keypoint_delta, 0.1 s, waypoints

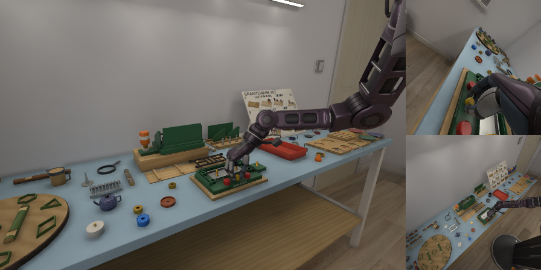R 110 317 576, 0 100 0, -97 0 -25, 10, tips 12 28 105, 20 52 105, 5 49 105, -8 34 54, -18 33 48. Base. Camera 355, 0 29 96, 100 1 0

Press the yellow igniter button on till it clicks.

R500502500496500499504500501t501502499i499500500m500499500r500500500l501500501 B500500500
